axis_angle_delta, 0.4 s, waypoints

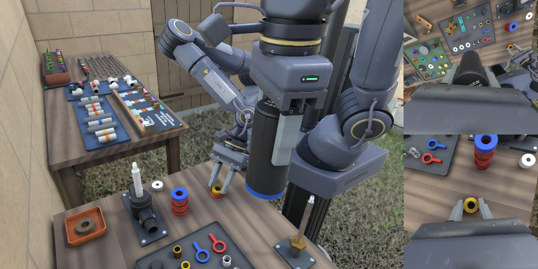R 372 31 32, 53 19 -83, 34 -94 0, 36. L 469 293 371, 0 0 -100, -38 -93 0, 57. Base. Camera 694 496 556, -42 -74 -52, -87 49 0

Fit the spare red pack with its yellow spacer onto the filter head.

right position: 0.0 0.0 -0.1; gripper: 5.6
left position: 0.0 0.0 0.0; gripper: 4.7
base: 0.0 0.0 0.0
